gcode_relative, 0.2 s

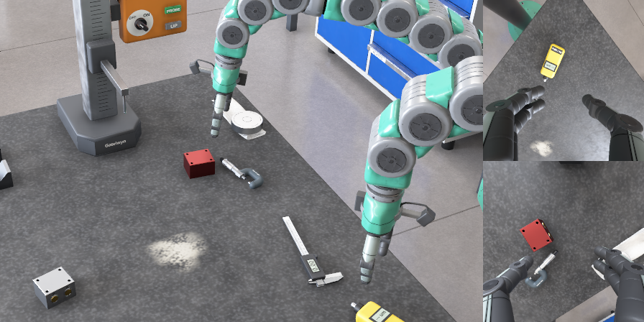R 784 -297 112, 13 -2 -99, -12 -99 0, 92, tips 0 -55 145, 12 54 147, -12 54 146. L 519 255 201, 0 1 -100, 36 93 1, 56, tips 0 37 146, 12 -36 147, -12 -36 147. Camera 776 1209 1115, -3 -80 -60, -100 1 4

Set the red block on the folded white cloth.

T1 G91 G1 X17.7 Y23.7 Z2.3 A0.0 B1.3 C11.6 S92.5
T2 G91 G1 X0.0 Y0.0 Z0.0 A0.0 B0.0 C0.0 S56.2
